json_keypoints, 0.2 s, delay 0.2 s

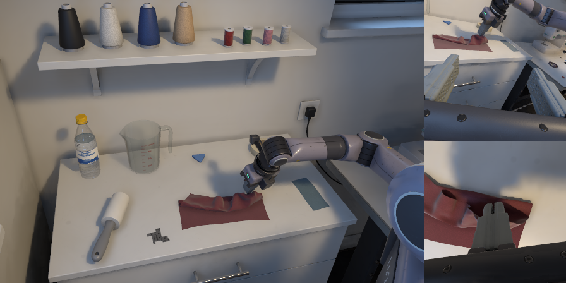R 519 -318 60, 36 -21 -91, -50 -87 1, 2. L 380 122 158, 19 -98 -7, -97 -20 13, 94. Camera 247 466 772, 38 -74 -56, -87 -49 5
{"right": {"points": [476.0, -292.4, 169.4, 524.2, -308.5, 60.1, 513.4, -327.3, 60.3]}, "left": {"points": [356.9, 239.3, 166.1, 324.6, 110.5, 165.2, 435.3, 133.3, 150.4]}}

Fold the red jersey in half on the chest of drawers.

{"right": {"points": [443.9, -278.2, 145.6, 490.2, -293.2, 35.3, 478.8, -312.9, 35.5]}, "left": {"points": [356.8, 239.3, 166.1, 324.6, 110.4, 165.1, 435.3, 133.3, 150.3]}}
